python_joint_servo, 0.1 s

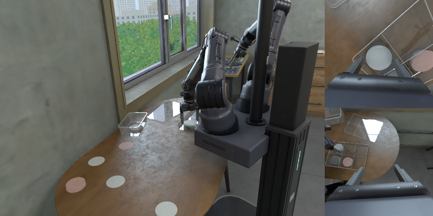R joints 71 9 28 95 14 57 -87, 398 -474 1064, 43 27 -86, 53 -84 0, 88. L joints -62 76 -41 99 46 36 -24, 398 -48 799, 0 0 -100, -42 -91 0, 88. Torso joints 549. Base. Camera -460 919 1398, 70 -61 -37, -68 -73 -6
right.servo_j([1.246, 0.159, 0.484, 1.666, 0.249, 0.992, -1.527])
right.gripper.move(0.088)
left.servo_j([-1.082, 1.326, -0.707, 1.721, 0.811, 0.621, -0.418])
left.gripper.move(0.088)
torso.move(0.549)
base.move(0.000, 0.000, 0.000)

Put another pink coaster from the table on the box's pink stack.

left.servo_j([-1.098, 1.269, -0.739, 1.747, 0.777, 0.656, -0.413])
